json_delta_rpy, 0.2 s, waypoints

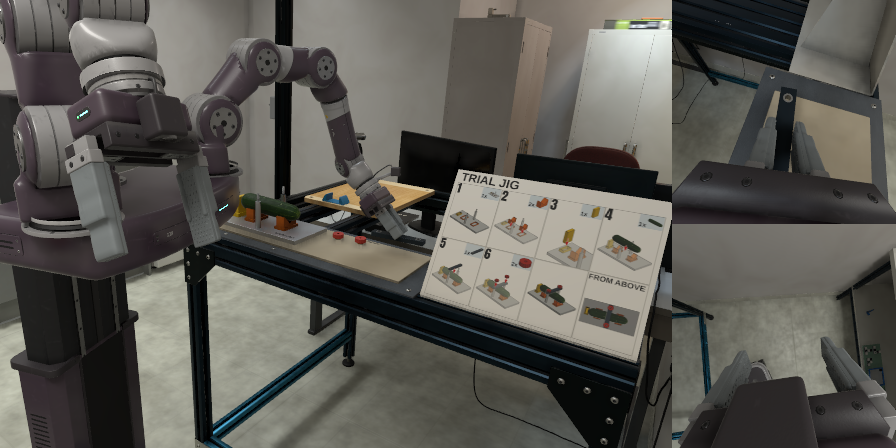R 339 -374 326, 39 -26 -88, -24 -95 18, 94. L 424 500 67, 67 -14 -73, -20 -98 0, 23. Base. Camera 593 -724 477, -26 92 -31, 96 28 4

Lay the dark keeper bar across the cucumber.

{"right": {"position": {"x": -1.0, "y": -0.8, "z": 0.0}, "rotation": {"roll": 0.1, "pitch": -0.1, "yaw": 0.0}}, "left": {"position": {"x": -37.3, "y": 18.3, "z": 32.3}, "rotation": {"roll": -0.1, "pitch": 0.3, "yaw": 8.2}, "grip": 0.00}}
